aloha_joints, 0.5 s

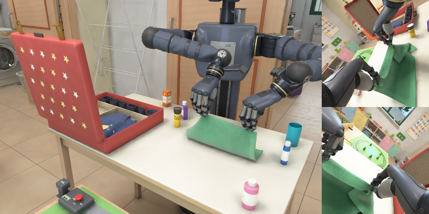R joints 100 8 -101 98 56 -93 109, 550 31 139, 12 -4 -99, 95 -29 13, 0, tips 18 39 124, 21 52 126, 6 52 126, -13 47 122, -28 49 109. L joints 85 53 -83 89 109 -54 -34, 593 194 138, 6 -11 -99, -46 88 -12, 0, tips 14 -39 125, 21 -52 126, 7 -53 126, -13 -47 121, -28 -49 110. Torso joints 584. Base. Camera 1435 230 533, -85 -36 -38, -39 92 0
[1.477, 0.927, -1.449, 1.553, 1.908, -0.943, -0.587, 0.00, 0.014, -0.039, 0.125, 0.021, -0.052, 0.126, 0.007, -0.053, 0.126, -0.013, -0.047, 0.121, -0.028, -0.049, 0.110, 1.742, 0.134, -1.771, 1.711, 0.979, -1.618, 1.900, 0.00, 0.018, 0.039, 0.124, 0.021, 0.052, 0.126, 0.006, 0.052, 0.126, -0.013, 0.047, 0.122, -0.028, 0.049, 0.109, 0.584, 0.000, 0.000, 0.000]

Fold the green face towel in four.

[1.378, 0.800, -1.423, 1.338, 1.953, -0.888, -0.749, 0.00, 0.020, -0.078, 0.102, 0.019, -0.028, 0.114, 0.005, -0.040, 0.119, -0.013, -0.047, 0.121, -0.028, -0.049, 0.110, 1.678, 0.128, -1.864, 1.589, 0.868, -1.495, 1.881, 0.00, 0.020, 0.076, 0.103, 0.019, 0.029, 0.115, 0.005, 0.041, 0.120, -0.013, 0.048, 0.122, -0.028, 0.049, 0.109, 0.584, 0.000, 0.000, 0.000]
